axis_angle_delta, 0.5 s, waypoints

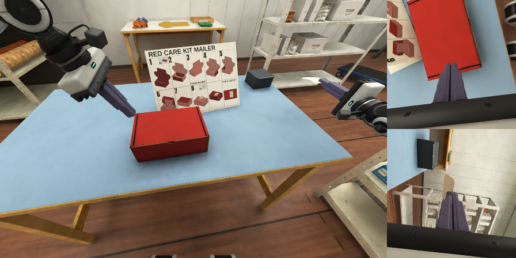R 687 -529 175, 99 10 -4, 4 1 100, 0. L 488 193 182, 17 -30 -94, -98 -5 -17, 1. Base. Head 0 46. Camera 150 -1 453, 70 0 -72, 0 -100 0

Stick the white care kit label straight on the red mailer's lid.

right position: 0.1 0.1 0.0; rotation: -0.58 0.57 0.58 0.1; gripper: 0.0
left position: 0.1 0.1 -0.1; rotation: -0.51 -0.81 0.29 0.1; gripper: 0.5
base: -9.3 0.5 -6.1
